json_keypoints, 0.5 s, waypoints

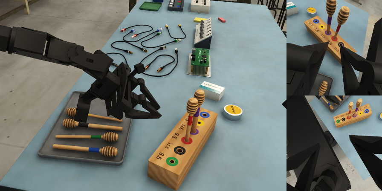R 271 -291 296, 9 53 -85, 96 -28 -7, 66. L 383 -77 132, 27 -73 -63, -94 -34 -1, 27. Camera -79 -179 488, 80 22 -56, 29 -96 4
{"right": {"points": [259.6, -354.1, 397.1, 229.4, -279.0, 298.5, 311.8, -302.7, 292.7]}, "left": {"points": [351.2, 10.4, 207.9, 361.0, -84.6, 131.6, 405.2, -68.6, 131.8]}}

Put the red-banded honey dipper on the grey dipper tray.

{"right": {"points": [259.7, -354.3, 397.2, 229.5, -279.1, 298.7, 312.0, -302.7, 292.9]}, "left": {"points": [367.1, -42.1, 183.2, 376.5, -138.7, 108.8, 420.9, -122.8, 108.7]}}
